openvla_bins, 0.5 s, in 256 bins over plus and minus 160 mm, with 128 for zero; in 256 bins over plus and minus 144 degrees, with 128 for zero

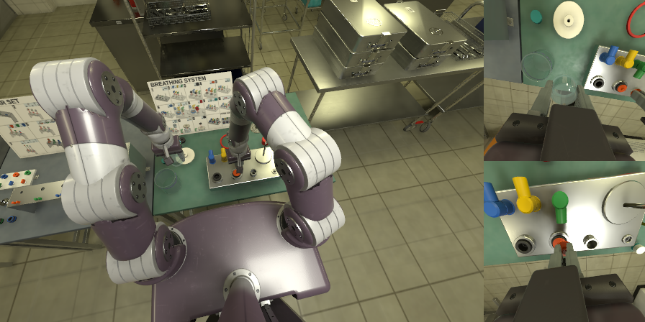R -14 17 847, 0 46 89, 97 -23 12, 11. L -270 -10 758, 0 46 89, 98 -17 9, 45. Base. Camera 889, 0 -47 -88

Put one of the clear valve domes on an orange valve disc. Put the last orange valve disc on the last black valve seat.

58 152 129 128 129 131 1 128 128 128 128 128 128 97 128 128 128
